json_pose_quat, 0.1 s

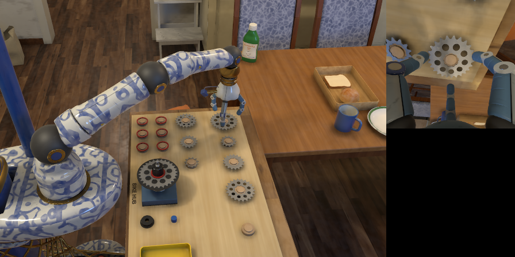R 619 306 57, 0 0 -100, 36 93 0, 90, tips 0 -53 147, 46 26 147, -46 26 147. Base. Camera 353 -826 995, 9 75 -66, 99 -11 1
{"arm": {"position": [0.619, 0.306, 0.057], "rotation": [0.000, 0.185, 0.983, -0.001], "gripper": 0.090, "thumb": [0.000, -0.053, 0.147], "index": [0.046, 0.026, 0.147], "middle": [-0.046, 0.026, 0.147]}, "base": [0.000, 0.000, 0.000]}

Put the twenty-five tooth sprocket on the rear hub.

{"arm": {"position": [0.618, 0.305, 0.056], "index": [0.046, 0.027, 0.147], "middle": [-0.046, 0.027, 0.147]}}
